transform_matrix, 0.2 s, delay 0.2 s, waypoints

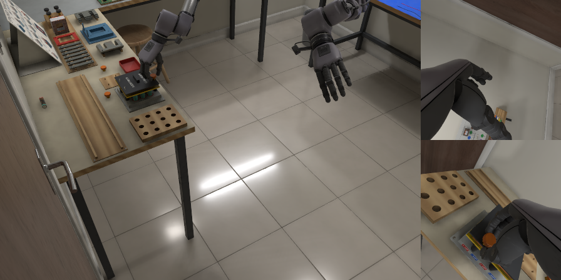R 256 -363 899, -1 -1 -100, 89 -46 0, 27, tips 15 26 124, 22 68 125, 5 68 125, -11 40 63, -27 38 58. L 480 332 1119, 34 53 -78, -92 2 -39, 96, tips 15 12 123, 26 -105 124, 5 -106 125, -16 -106 122, -40 -102 103. Base. Camera 1427 305 1778, -68 -25 -69, -32 95 -2
right matrix: 0.455 0.890 -0.010 0.256 0.890 -0.455 -0.009 -0.363 -0.012 -0.005 -1.000 0.899; gripper: 0.027; thumb: 0.015 0.026 0.124; index: 0.022 0.068 0.125; middle: 0.005 0.068 0.125; ring: -0.011 0.040 0.063; little: -0.027 0.038 0.058
left matrix: 0.187 -0.922 0.338 0.480 -0.849 0.021 0.527 0.332 -0.494 -0.386 -0.779 1.119; gripper: 0.096; thumb: 0.015 0.012 0.123; index: 0.026 -0.105 0.124; middle: 0.005 -0.106 0.125; ring: -0.016 -0.106 0.122; little: -0.040 -0.102 0.103
base: 0.000 0.000 0.000

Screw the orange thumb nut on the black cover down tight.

right matrix: -0.267 0.964 0.000 0.255 0.964 0.267 -0.002 -0.365 -0.002 -0.001 -1.000 0.899; thumb: 0.015 0.027 0.124; middle: 0.005 0.067 0.125; ring: -0.012 0.040 0.064
left matrix: 0.184 -0.924 0.335 0.480 -0.850 0.022 0.527 0.332 -0.494 -0.382 -0.781 1.119
